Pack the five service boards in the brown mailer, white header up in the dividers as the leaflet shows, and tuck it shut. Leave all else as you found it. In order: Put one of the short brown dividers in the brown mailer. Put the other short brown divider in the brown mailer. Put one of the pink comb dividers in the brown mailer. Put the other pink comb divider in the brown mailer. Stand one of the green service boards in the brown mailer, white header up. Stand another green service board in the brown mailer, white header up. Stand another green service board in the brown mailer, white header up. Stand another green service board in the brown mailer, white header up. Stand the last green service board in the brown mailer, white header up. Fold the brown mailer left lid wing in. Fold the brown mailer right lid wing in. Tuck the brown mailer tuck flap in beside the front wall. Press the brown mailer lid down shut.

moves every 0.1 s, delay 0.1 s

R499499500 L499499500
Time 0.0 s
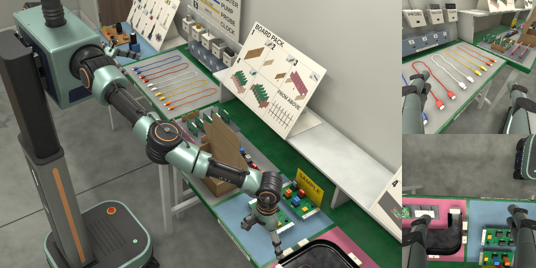C542 R547795456500600500439500579126t500425646i512574647m488574647e474718481 L415805714587544477474502404126t500575645i512426647m488426647e308754676

R499497500 L499497500
R498491500e500492499 L499492500e500493500
R498484500e499484499 L498485500e500485499
R498477500e500478499 L498478500e500479500
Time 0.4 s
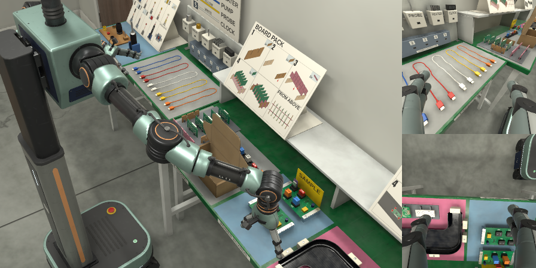C542 R547793456500600500439500579126t500425646i512574647m488574647e474717481 L416803714587544477474501403126t500575645i512426647m488426647e308753677

R498474500e499474498 L498474500e498476502
R499472500e500473498 L499474500e498476502
R499476500e500477499 L499477500e500479500
R498479500e500480500 L499480500e501481499
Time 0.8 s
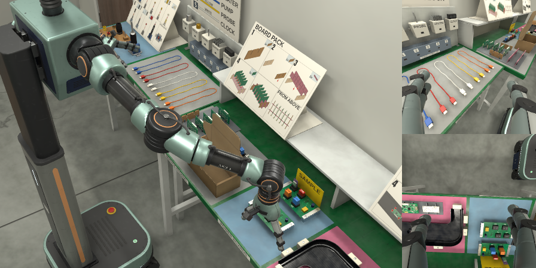C542 R547782456500600500439500579126t500425646i512574647m488574647e474706481 L415792714587544477474501403126t500575645i512426647m488426647e307743677

R498478500e500479500 L499478500e500479500
R499478500e500478500 L499478499e500479500
R499479500e500480500 L499479499e500480499
R498480500e500481500 L498480500e501481499
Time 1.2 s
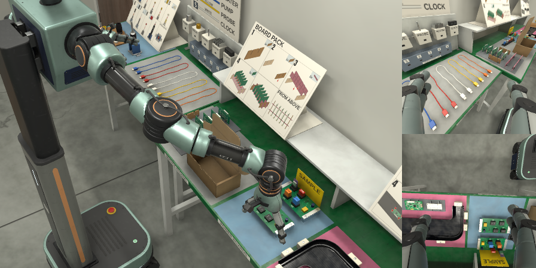C542 R547773456500600500439500579126t500425646i512574647m488574647e474697481 L415783713587544477474501403126t500575645i512426647m488426647e307734677

R498478500e500479500 L498478500e501479500
R499478500e500479500 L499479500e501479499
R499481500e500483502 L499482500e503482498
R498489500e501491502 L499489500e503489497
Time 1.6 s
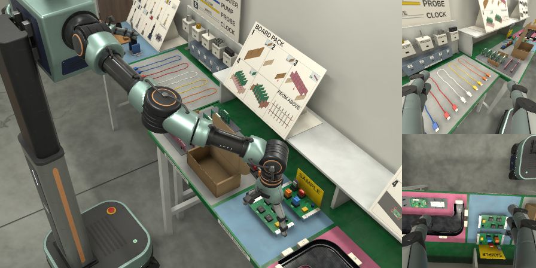C542 R547765456500600500439500579126t500425646i512574647m488574647e474688481 L415776713587544477474501403126t500575645i512426647m488426647e308725677

L499495500
hold
hold
hold
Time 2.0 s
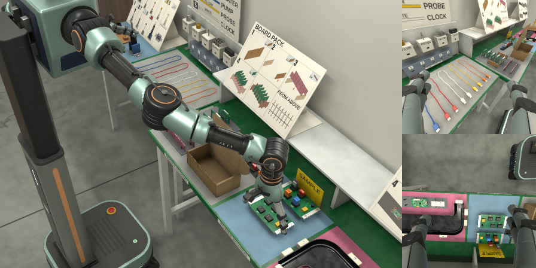C542 R547763456500600500439500579126t500425646i512574647m488574647e474686481 L416773714587544477474501404126t500575645i512426647m488426647e309723676

hold
R496500518500502502500t500506500i500494500m500494500 L487504493502503505500t500493500i500507500m500507500
R492502537500504505500t500512500i500488500m500488500 L476508486503506512500t500488500i500512500m500512500
R489504547500506507500t500511500i500489500m500489500 L471510483502506516500t500489500i500512500m500512500
R488504551500507507500t500509499i500490499m500490499 L470511482500504519500t500491500i500511500m500511500
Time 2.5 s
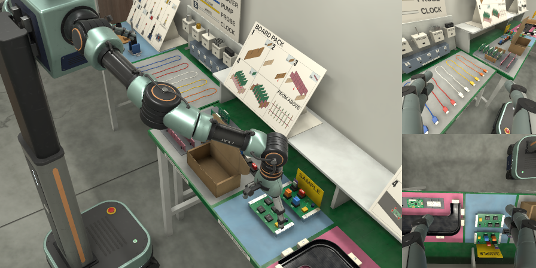C542 R546764463496600500441498581119t500431646i512567647m488567647e473683480 L411775711582552475470501405118t500568646i512433647m488433647e305719677

R488504552500507507500t500507500i500489500m500489500 L471511482499500521500t500493500i500511500m500511500
R488505551500508507500t500506500i500489500m500489500 L472510482498496522500t500494500i500511500m500511500
R488505551499508505500t500506500i500488500m500488500 L474510483498493521500t500494500i500511500m500511500
R486503552499509504500t500507500i500489500m500489500 L475509483498490520500t500494500i500511500m500511500
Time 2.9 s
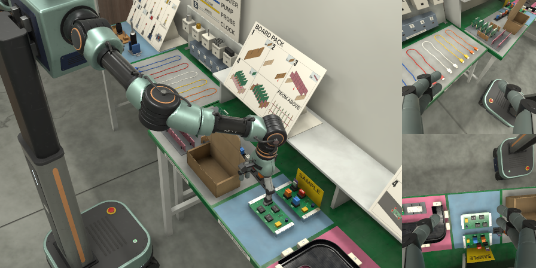C542 R541766485486599500451493587095t500442646i512554647m488554647e473687481 L398781703563573474471491405094t500558646i512447647m488447647e298708681

R484502550499509503500t500507500i500489500m500489500 L478508485499487518500t500493500i500511500m500511500
R482501551499510502500t500508500i500488500m500488500 L478508486500484518500t500492500i500511500m500511500
R481500549500511501500t500509500i500488500m500488500 L480507487500482515500t500491500i500512500m500512500
R480499549501512500500t500509500i500488500m500488500 L481507487501481513500t500491500i500512500m500512500
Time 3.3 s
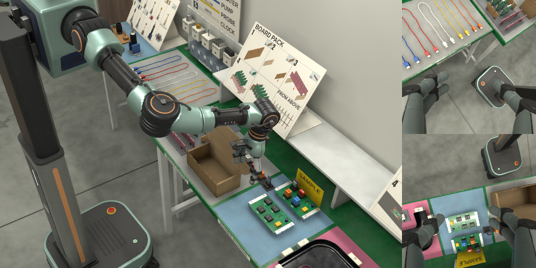C542 R535768507482598500463493593073t500450646i512540647m488540647e472694483 L388785697544588483492485401073t500550646i512460647m488460647e294699684

R478499548501514498500t500509500i500488500m500488500 L483507488502480511500t500491500i500512500m500512500
R476499547502515497500t500509500i500488500m500488500 L483506489502479510500t500491500i500513500m500513500
R475498546503516496500t500512500i500488500m500488500 L483506489503478509500t500489500i500512500m500512500
R476497546504517496500t500512500i500494500m500494500 L484506489503477507500t500488500i500506500m500506500
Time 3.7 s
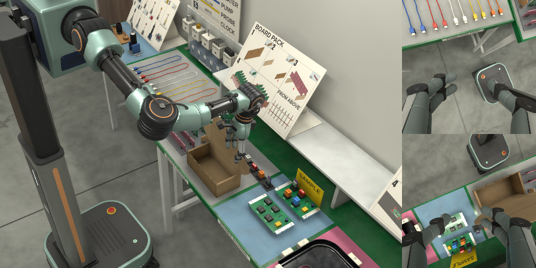C542 R527768528485599504482493598048t500461646i512526647m488526647e471696482 L381789692532595496523488403048t500539646i512474647m488474647e292699681

R475497547505519495500t500512500i500496500m500496500 L485506489504477506500t500487499i500504499m500504499
R475497546506521495500t500512500 L485506490504478505500t500487499
R475497547508522495500t500506498i500493498m500493498 L485506490505477503500t500494498i500506498m500506498
R476497547509522495500t500503500i500499500m500499500 L485505490505477502500t500497500i500501500m500501500
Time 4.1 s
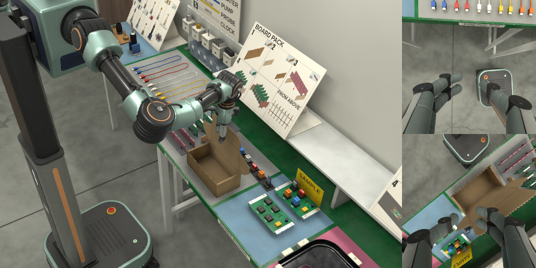C542 R517767549494599513509488599027t500476646i512519647m488519647e468699482 L374792688522597510555497416026t500524646i512481646m488481646e288707669

R475498547510523496500t500506498i500496499m500496499 L486505489505477501500t500495498i500503499m500503499
R475498546510524496500t500512496i500493497m500493497 L486506490506478500500t500487495i500508497m500508497
R476497545511524497500t500501500i500502500m500502500 L486506490506478499500t500499500i500500501m500500501
R476497545511524498500i500504501m500504501 L486506491506478498500t500495499i500504499m500504499
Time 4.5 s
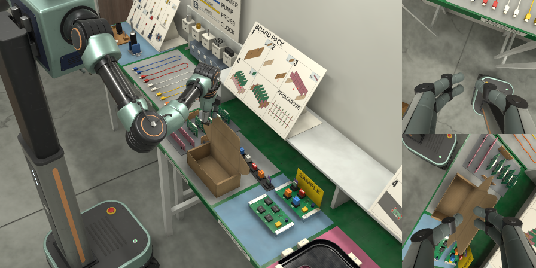C542 R507766569507596526539474588014t500484644i512514645m488514645e460715487 L368794684515596524579503439014t500517643i512486645m488486645e286715652

R478497542510522498500 L487505492505480497500t500505503i500494502m500494502
R479498540510520499500t500498501 L488505492505481497500
R480498538509518499500 L489506492505482497500
R482498535508516500500 L489506492505482496500t500502501
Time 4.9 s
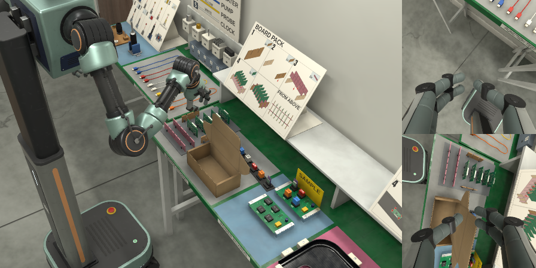C542 R498765588520591536564460565020t500481645i512517646m488517646e442738506 L363797681509593535594504466016t500517644i512484646m488484646e287718634

R484497531507513500500 L489505493504483496500
R489498519505508500500 L492503495503489498500
hold
R500500500
